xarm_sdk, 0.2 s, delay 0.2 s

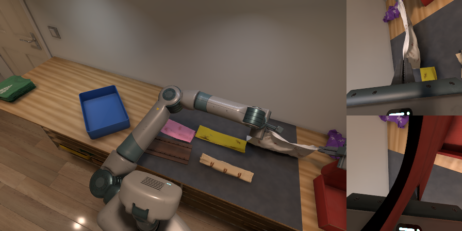R 766 -427 1106, 52 37 -77, -78 -16 -60, 3. L 706 -180 1122, 64 -28 -71, -76 -18 -62, 3. Base. Camera -25 -127 1820, 55 38 -74, 60 -80 3
right.set_servo_cartesian([766.4, -427.0, 1105.9, -142.1, 11.9, -69.1])
right.set_gripper_position(17)
left.set_servo_cartesian([706.0, -180.4, 1122.5, -139.0, -19.5, -92.7])
left.set_gripper_position(17)
base.move(0.0, 0.0, 0.0)

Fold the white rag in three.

right.set_servo_cartesian([767.7, -425.8, 1097.6, -145.3, 7.4, -73.4])
right.set_gripper_position(31)
left.set_servo_cartesian([705.5, -181.5, 1120.9, -140.7, -19.8, -92.1])
left.set_gripper_position(31)
